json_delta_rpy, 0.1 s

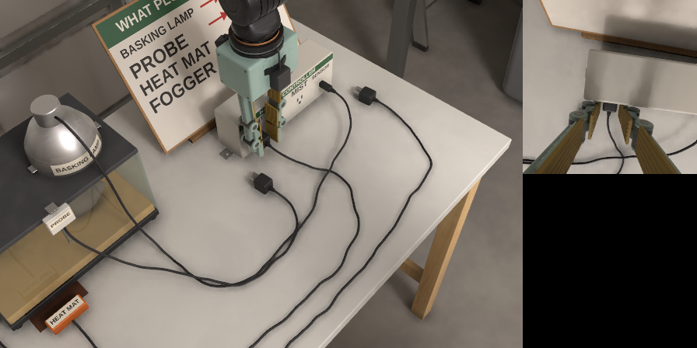R 874 -69 55, 0 0 -100, 1 -100 0, 38. Camera 299 456 943, 46 -41 -79, -71 -70 -6

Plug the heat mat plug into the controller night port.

{"arm": {"position": {"x": 0.0, "y": 0.2, "z": 0.0}, "grip": 0.24}}
